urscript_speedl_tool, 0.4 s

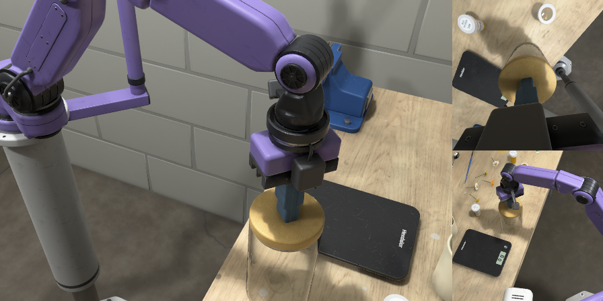R 81 472 431, 1 100 0, -94 1 -35, 0. Camera 664, 0 65 76, 100 0 0

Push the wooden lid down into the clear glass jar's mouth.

speedl(in_tool([-0.019, 0.012, -0.151, 0.00, 0.00, 0.00]), a=5)
rq_move(146)
